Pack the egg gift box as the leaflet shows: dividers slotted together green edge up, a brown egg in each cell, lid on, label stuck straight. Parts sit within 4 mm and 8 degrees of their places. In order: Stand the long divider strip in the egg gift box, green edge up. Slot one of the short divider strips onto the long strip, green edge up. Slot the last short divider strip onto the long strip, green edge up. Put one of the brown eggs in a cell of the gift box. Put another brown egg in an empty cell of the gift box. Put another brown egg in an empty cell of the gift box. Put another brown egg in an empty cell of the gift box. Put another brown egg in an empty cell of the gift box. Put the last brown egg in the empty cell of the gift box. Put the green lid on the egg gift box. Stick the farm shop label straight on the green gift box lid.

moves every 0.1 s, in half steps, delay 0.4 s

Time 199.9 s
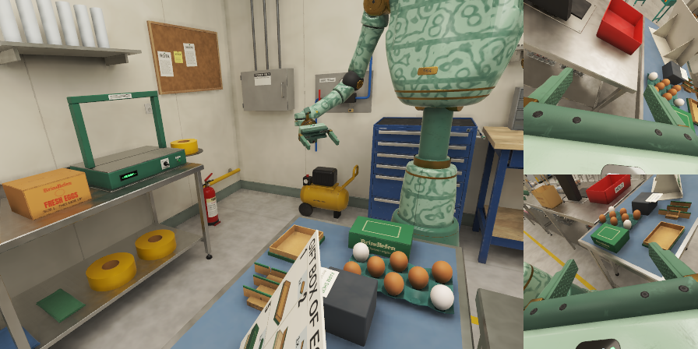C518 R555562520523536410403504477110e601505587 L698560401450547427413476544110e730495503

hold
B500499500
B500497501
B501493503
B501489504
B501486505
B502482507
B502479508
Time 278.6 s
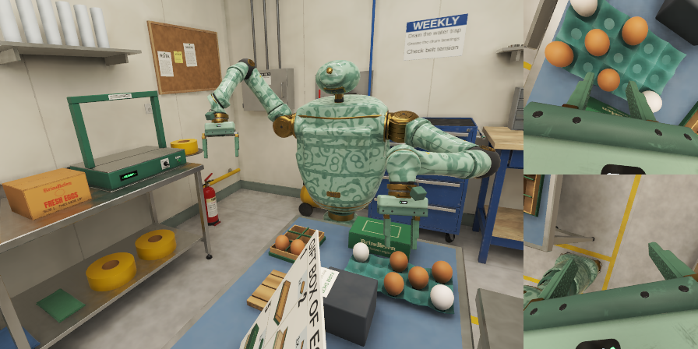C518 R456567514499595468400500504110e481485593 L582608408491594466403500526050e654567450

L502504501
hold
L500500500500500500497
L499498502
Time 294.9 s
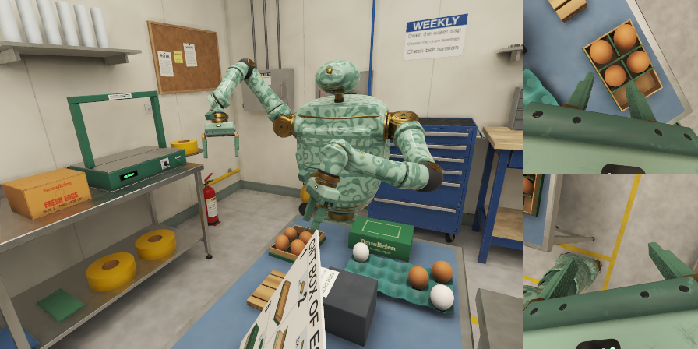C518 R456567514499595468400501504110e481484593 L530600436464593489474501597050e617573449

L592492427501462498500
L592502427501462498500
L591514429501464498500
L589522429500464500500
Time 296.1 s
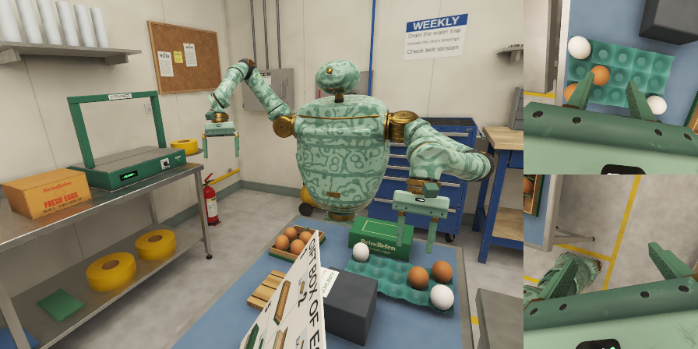C518 R456567514499595468400500504110e481485593 L583598393481594470415500553050e651567449

L502510501
L502524501
L503540502
L502550501
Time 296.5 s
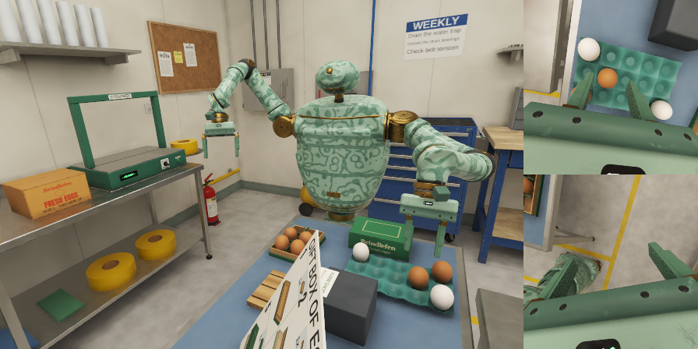C518 R456567514499595468400500504110e481485593 L585599391482594470414500550050e652567449

L502548501
L502542501
L502532501498500499500
L499524502
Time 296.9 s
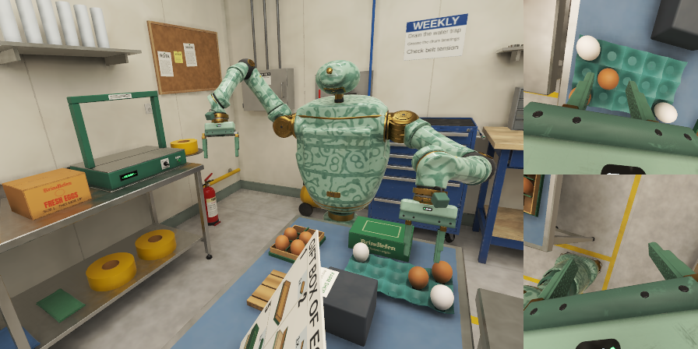C518 R456567514499595468400500504110e481485593 L586605392482594470414500550050e652571450

L499512502
hold
hold
L502500501500500500497
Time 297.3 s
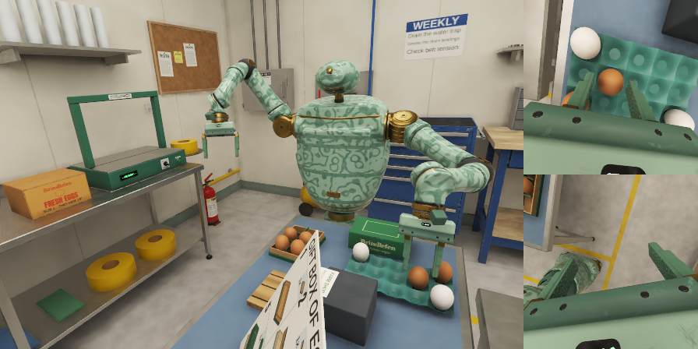C518 R456567514499595468400500504110e481485593 L586613391483594469414501550050e652574451

hold
L500498500500500500497
L500498500
L500498500500500500497
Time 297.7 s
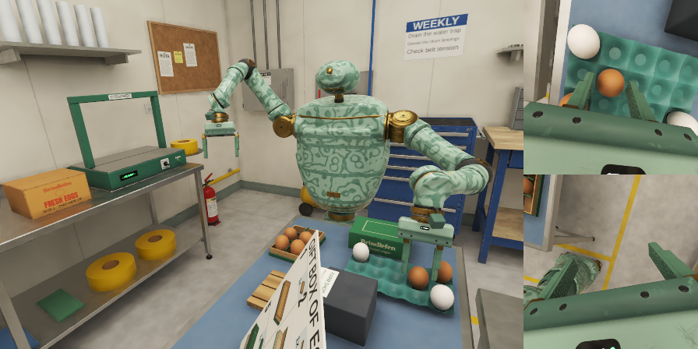C518 R456567514499595468400500504110e481485593 L586614392483594469414501550049e652575452

hold
L502500501500500500497
hold
hold
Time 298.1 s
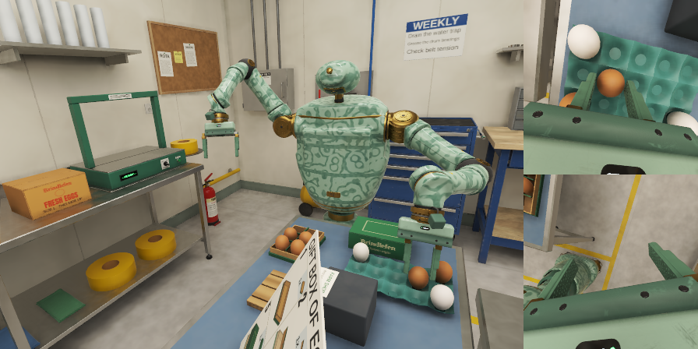C518 R456567514499595468400500504110e481485593 L586614392483594469414501550044e652575451

L500484500
L500464500
L499436502
L498416503500502500500
L493402508500512500500
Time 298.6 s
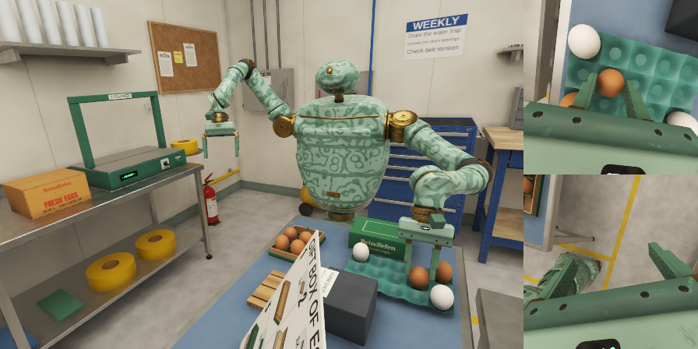C518 R456567514499595468400500504110e481485593 L586614392483594469414501550041e652575451

L484398519500522500500
L465414542500530500500
L449438565500532500500
L438468581500530500500
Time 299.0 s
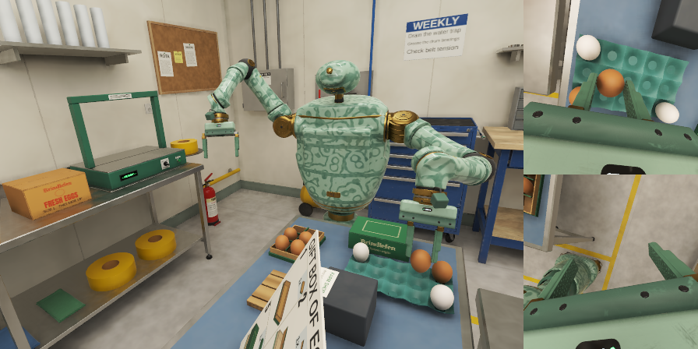C518 R456567514499595468400500504110e481485593 L585598392482594470415501553041e652567449

L431488589502526501500
L426500593502524501500
L426502593502524501500
L427506596500526500500
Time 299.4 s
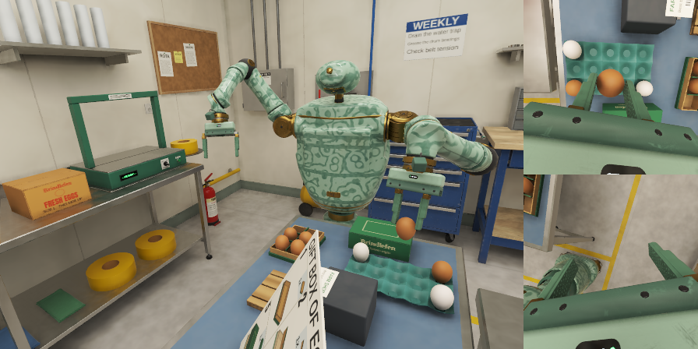C518 R456567514499595468400500504110e481485593 L576584404476593474428501570041e649561447

L428508594500528500500
L429512593502528501500
L430516594502528501500
L431522592500530500500
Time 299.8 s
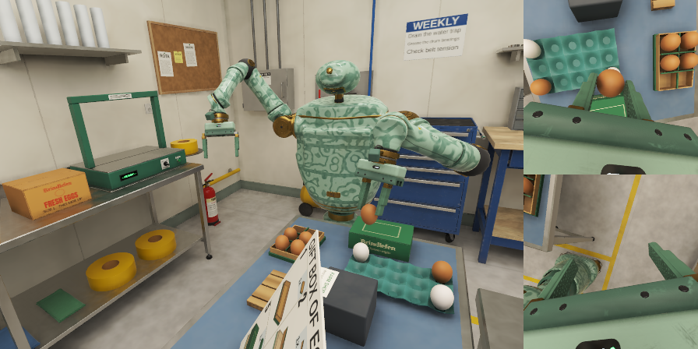C518 R456567514499595468400500504110e481485593 L560585423471593478442501581041e642562446

L431524592500530500500e432526508
L439524583502528501500
L448522572502524501500
L460520555502520501500
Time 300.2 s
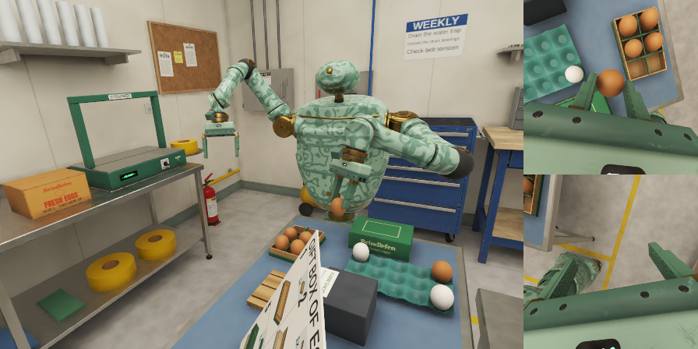C518 R456567514499595468400500504110e481485593 L545588442468593485460501592041e629564445

L473512537500514500500
L486506520
hold
hold
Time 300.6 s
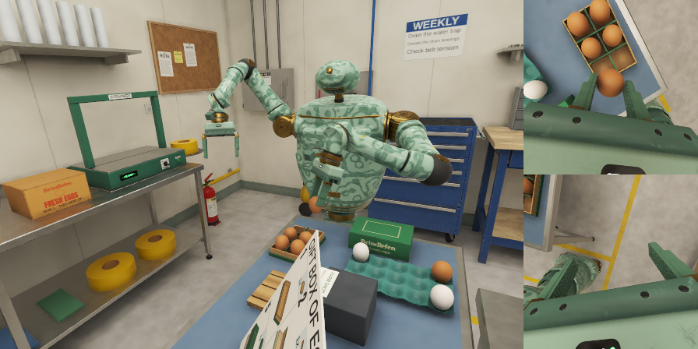C518 R456567514499595468400500504110e481484593 L533593457466594491477501597041e618569448

hold
L485504498
L470512496
L455526494
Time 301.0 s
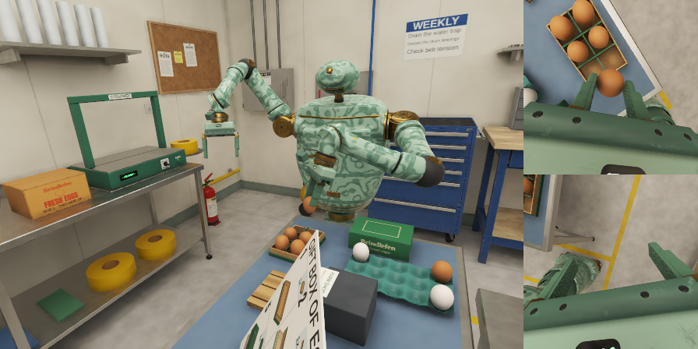C518 R456567514499595468400500504110e481485593 L531594460466594492480501598041e616570448

L451540492
L468556495501500503500
L487566499
L500556500499500502500
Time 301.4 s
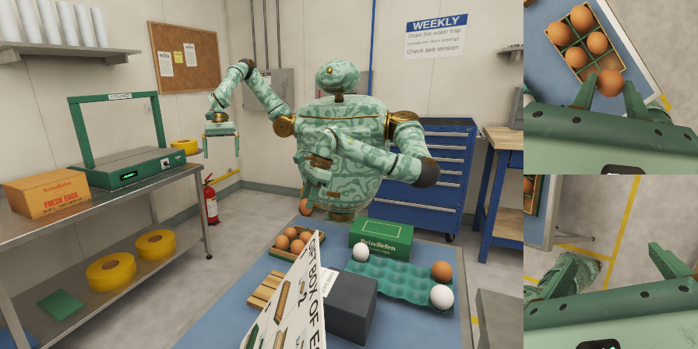C518 R456567514499595468400500504110e481484593 L527596459466594493480500598041e613570449

L502542501
L502530501
L500522500e501520510
hold
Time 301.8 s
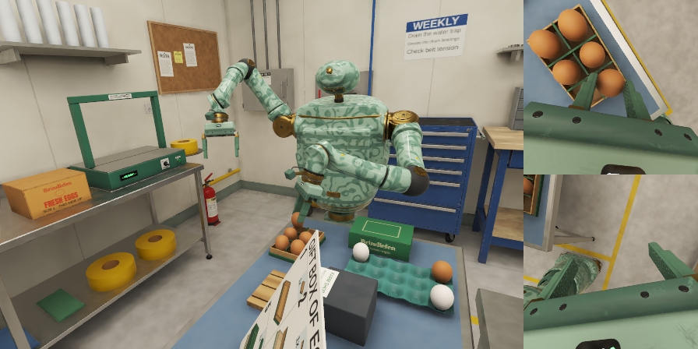C518 R456567514499595468400500504110e481485593 L521608458465593493480500598041e608578453

L502502501
hold
hold
L500500500500500500509
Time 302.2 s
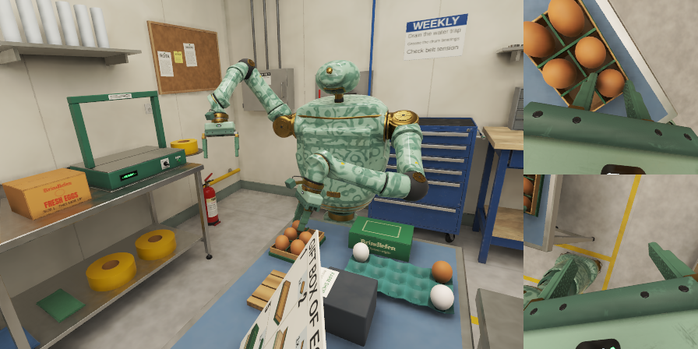C518 R456567514499595468400500504110e481484593 L521614458465593493480500598041e609584456

hold
hold
hold
hold
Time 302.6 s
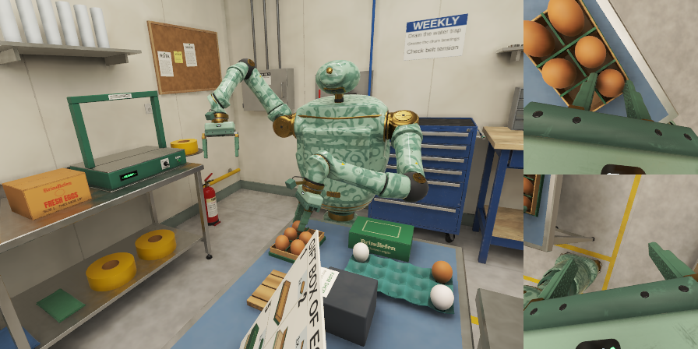C518 R456567514499595468400500504110e481484593 L521614458465593493480500598041e610584456

hold
L501482503
L502464501
L509442493500498500500
L520430482500492500500
L546438462500480500500
L573454444501470498500
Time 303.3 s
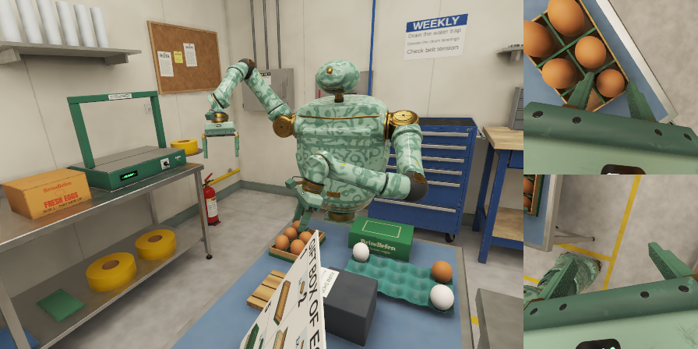C518 R456567514499595468400500504110e481484593 L521612458465593493480500598050e609582455

L588466431501466498500
L590470428501464498500e578476482
L590472430501464498500
L591476429501464498500
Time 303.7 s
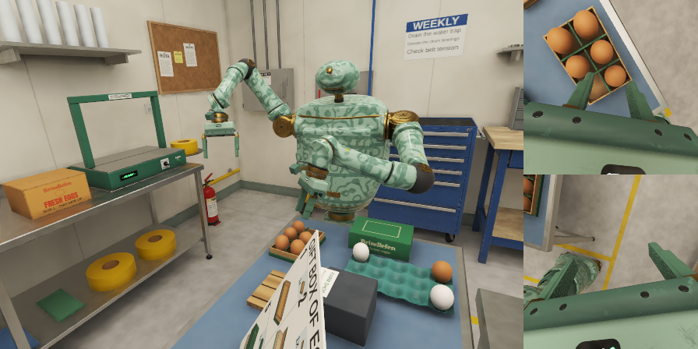C518 R456567514499595468400501504110e481485593 L528600452465593489471500596050e616573449

L592480427501464498500
L592488427501462498500
L592494427498462499500
L593502430498464499500
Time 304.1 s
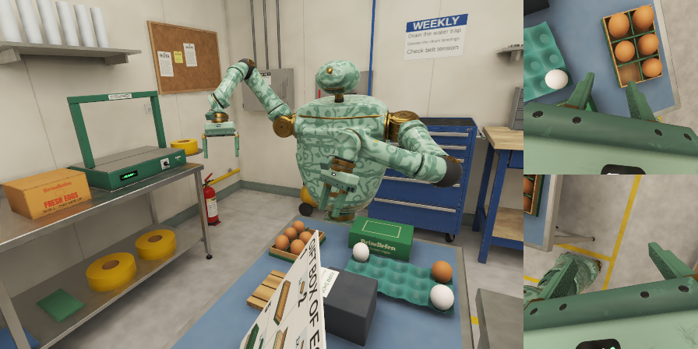C518 R456567514499595468400501504110e481485593 L547593438469593481448500585050e633567446

L593510430501464498500
L594516428501464498500
L591518429500464500500
L592522431498464499500
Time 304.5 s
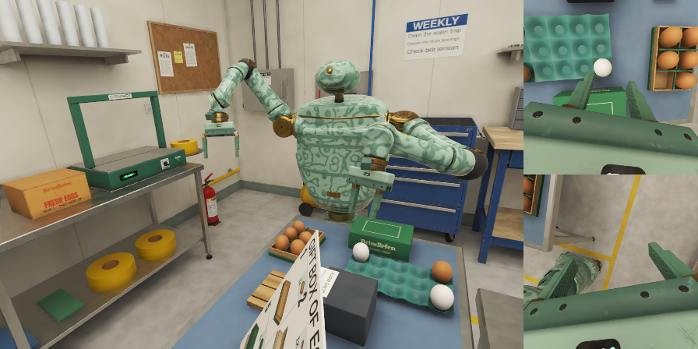C518 R456567514499595468400501504110e481485593 L566591423476593474427500568050e649564448

L583520438499466497500
L574518446499470497500
L555512458500478500500
L538508471500484500500
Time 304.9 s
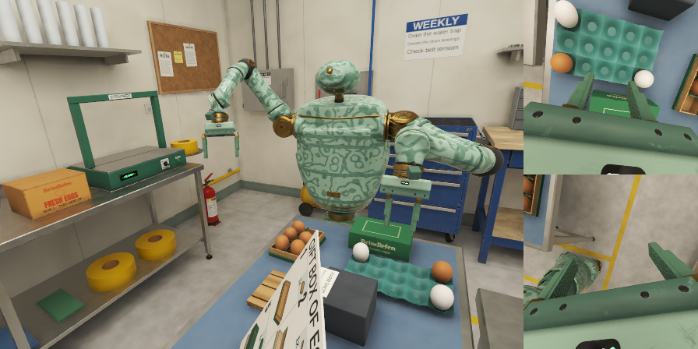C518 R456567514499595468400501504110e481485593 L584594409482594470413499549050e658564450

L520504486
L507500497498498499500
hold
hold
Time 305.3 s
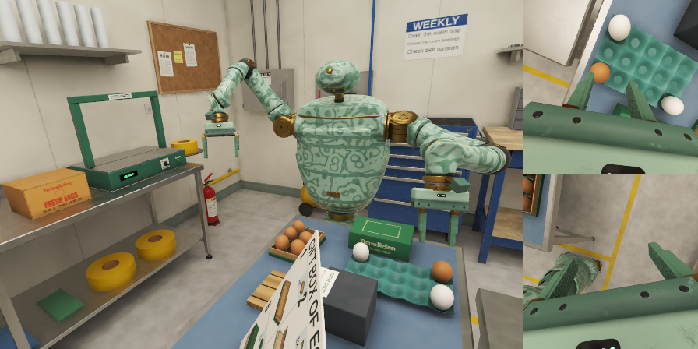C518 R456567514499595468400500504110e481485593 L600598397490594467404499529050e665564453

L502512501
L503526499
L504540498
L504550498
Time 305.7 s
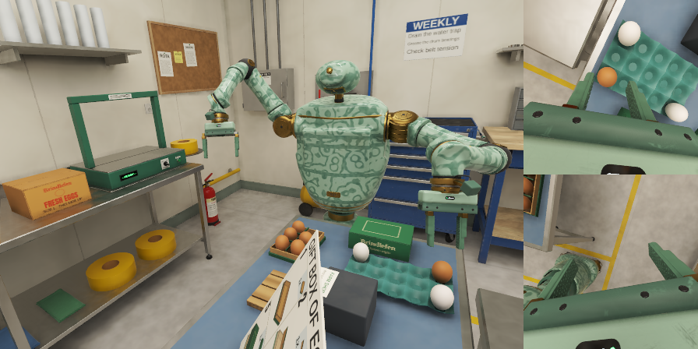C518 R456567514499595468400500504110e481485593 L602599396491594466404500526050e665564454

L500550500
L499542502
L501532503
L502522501
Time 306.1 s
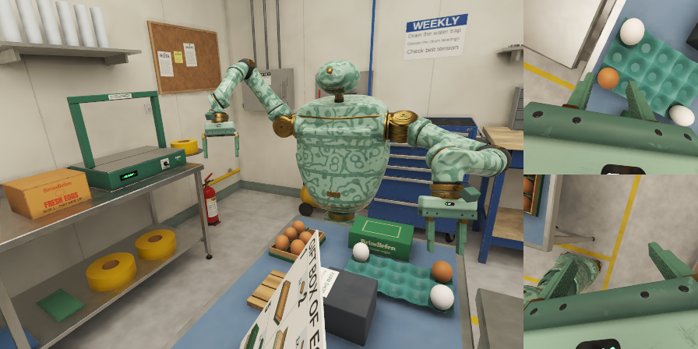C518 R456567514499595468400500504110e481485593 L602605396491594467404500527050e666567455

L502512501
hold
hold
L500498500500498500497
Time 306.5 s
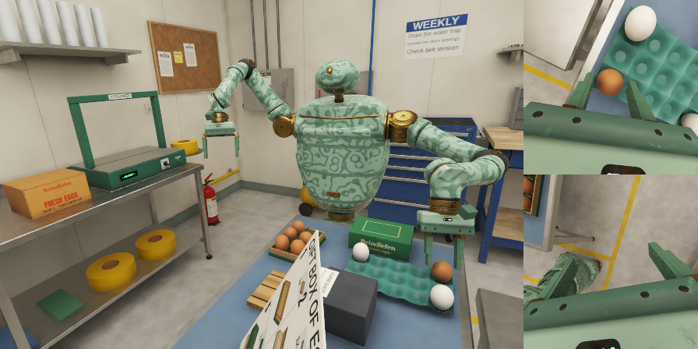C518 R456567514499595468400500504110e481485593 L602614396491594467404500527050e666570456

hold
L500500500500500500497
hold
L502498501500500500497
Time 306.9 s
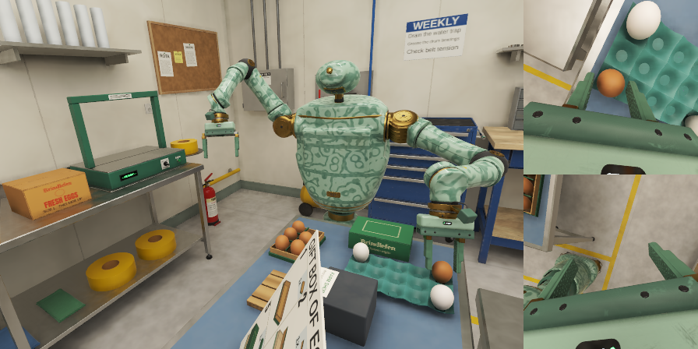C518 R456567514499595468400500504110e481485593 L602614396491594466404500527049e666570456

hold
L500498500500500500497
hold
hold
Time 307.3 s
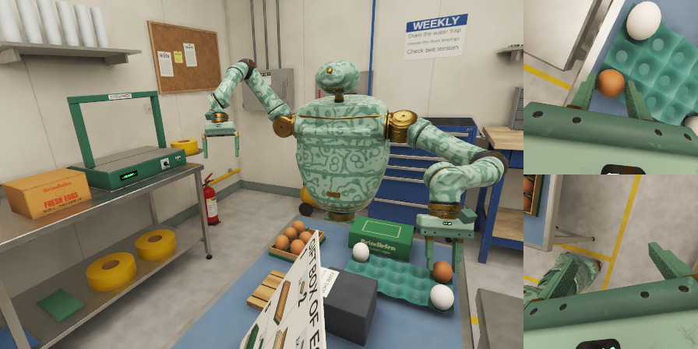C518 R456567514499595468400500504110e481485593 L602615396491594466404500526044e666571456

hold
L501482503
L501464503
L500438500
L495420504500502500500
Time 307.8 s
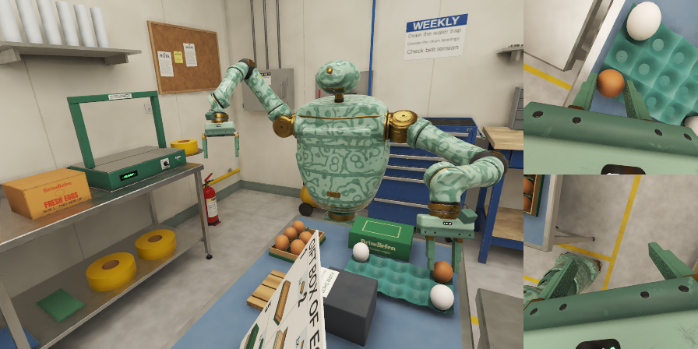C518 R456567514499595468400500504110e481485593 L602615396491594467403500526041e666571456

L476414521500512500500
L457422542500524500500
L437430558500532500500
L431438566500538500500
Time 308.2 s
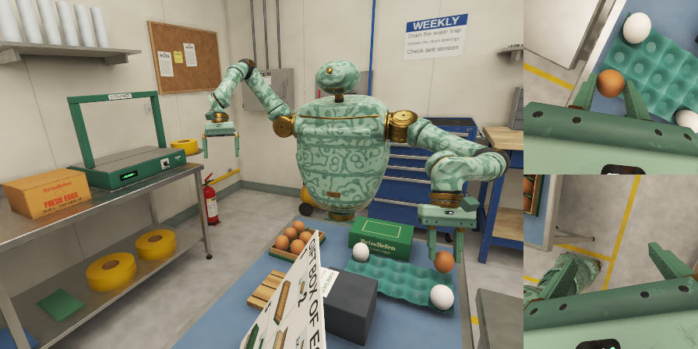C518 R456567514499595468400500504110e481485593 L602603396491594466404500527041e666566454

L427446568500540500500
L427454568502538501500
L426466570502538501500
L428476571502540501500
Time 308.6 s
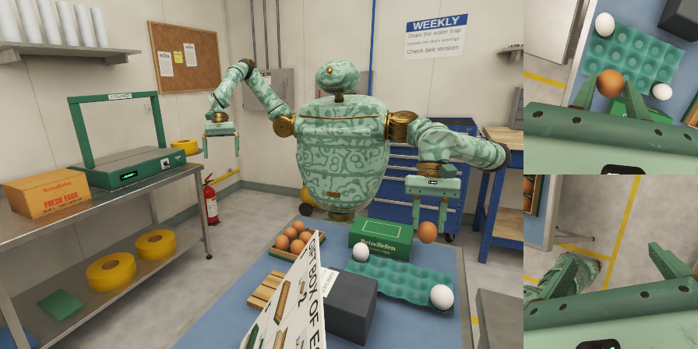C518 R456567514499595468400500504110e481485593 L590588407484594468411501546041e662561451

L430494570500538500500
L429508569500538500500e448518490
L428524571502538501500
L430536570502538501500
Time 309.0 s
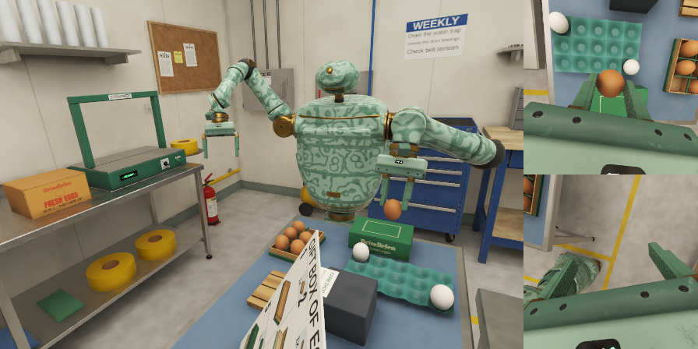C518 R456567514499595468400500504110e481485593 L577581419477594474425500566041e656558448

L433548570502538501500
L430554570501538503500
L436552564499534502500
L445546558499532502500
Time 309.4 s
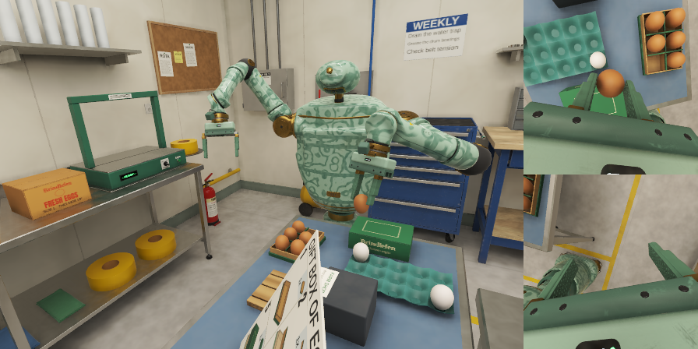C518 R456567514499595468400500504110e481484593 L560585435470594482449500586041e642563446

L461532542500524500500
L474522529500516500500
L486512515
hold
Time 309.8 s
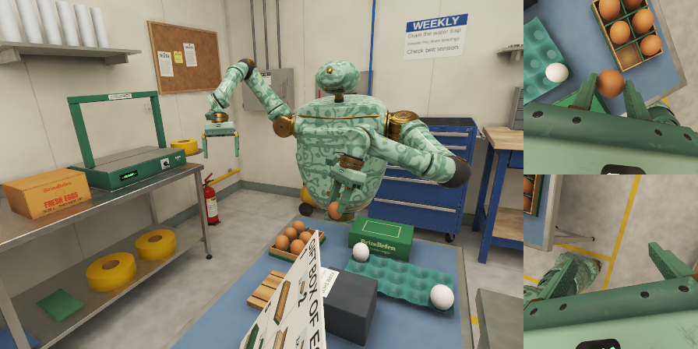C518 R456567514499595468400500504110e481484593 L546596448466594490473500596041e631572448

hold
hold
hold
L489502498
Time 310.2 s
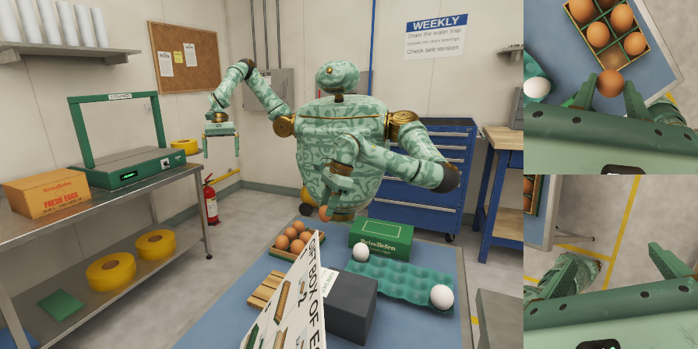C518 R456567514499595468400500504110e481484593 L542599452466594493480500598041e627575449

L474508496e474514508
L459518494
L452528495
L463540496
L480548498
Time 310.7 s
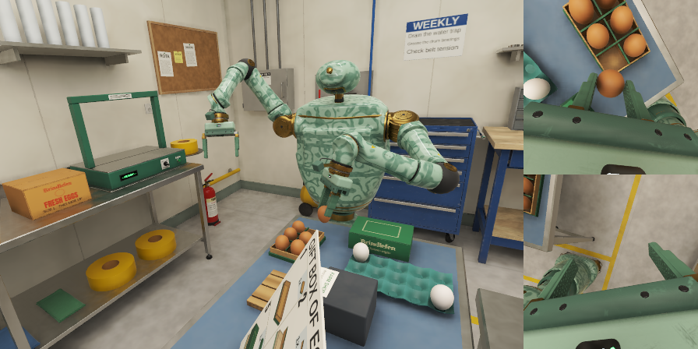C518 R456567514499595468400500504110e481484593 L540600452466594493480500598041e625576449

L496542500
L500530500
L500522500
L501518503
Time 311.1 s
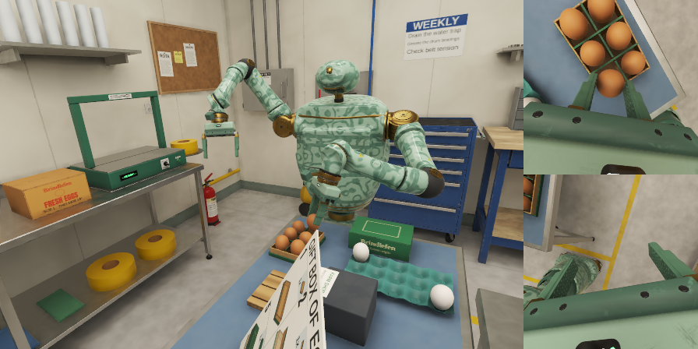C518 R456567514499595468400500504110e481484593 L532608450466594493480500598041e618582452

L502510501
hold
hold
hold
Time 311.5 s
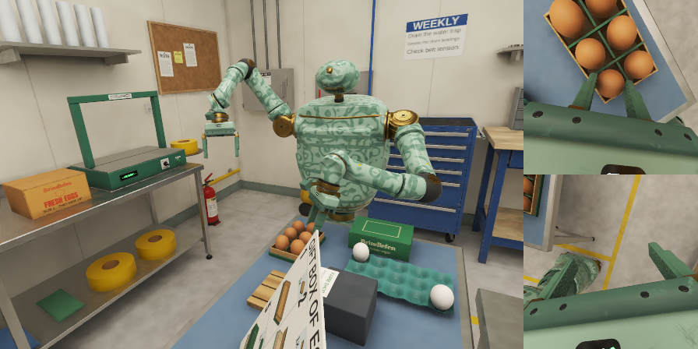C518 R456567514499595468400500504110e481484593 L532614450466594493480500598041e619585454

L500498500502500501509
hold
L502500501500500500500
hold
hold
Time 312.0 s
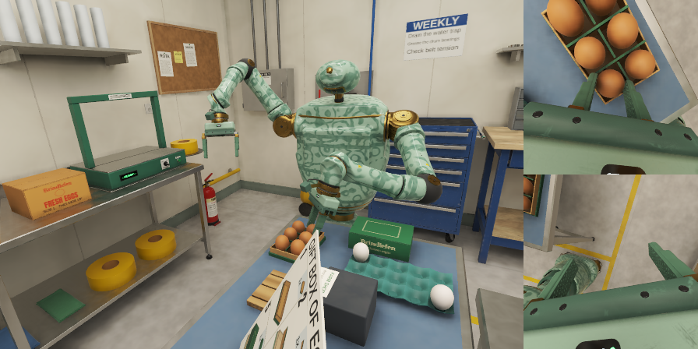C518 R456567514499595468400500504110e481484593 L532614450466594493480500598044e619586454

hold
R510504503495478504460e475526530 L500484500
R516510507489456507460e451558559 L500468500
R516514512484442511460e445574569 L502448501
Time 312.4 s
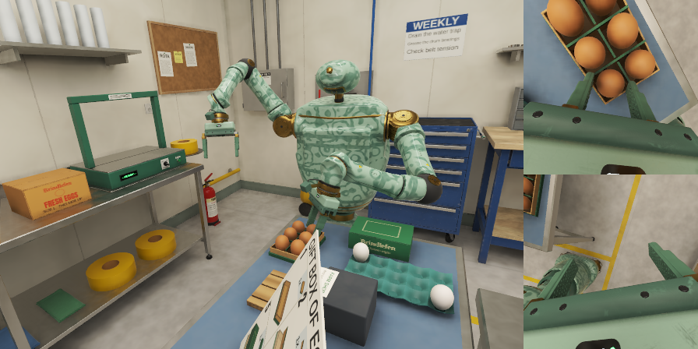C518 R456567514499595468400500504110e481484593 L532614450466594493480500598050e620586454

R517516515480434514489 L510436499502498501500
R518518517478430517500 L531434491506492501500
R514520523479430520500e460604567 L550442486508486502516
R511522525478432522500e470604561 L562452481510480503500
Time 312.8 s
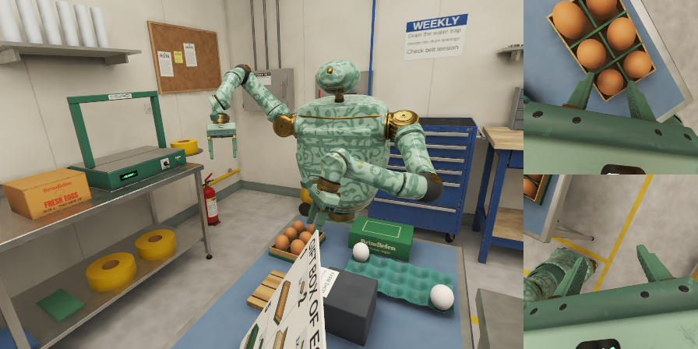C518 R458569515504592462403495478068e473494603 L532609450466594493480500598050e619582452

R509526528477434523500 L568462480512478503500
R508530530477434526500 L573472478514478504500
R509532531477434526500 L576480478514478504500
R509532528479434527500 L579490477514478504500
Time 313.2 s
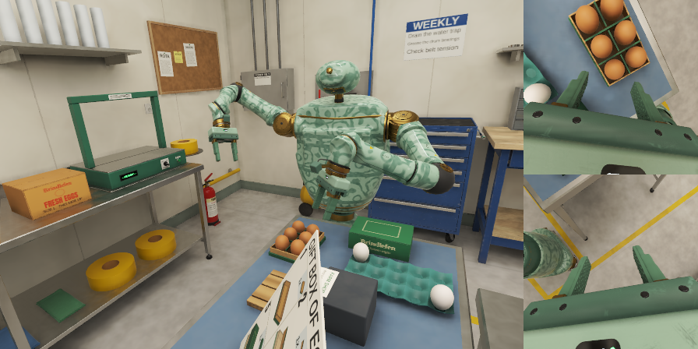C518 R461573520515586451428476435066e465515617 L541596448464593494471495596066e627574448

R508532526480434530500 L579496477514476504500
R510532522480434530500 L580500475514476504500e581502520
R513530517482434531500 L578502474514476504500
R517528510482434531500 L577506476513478505500
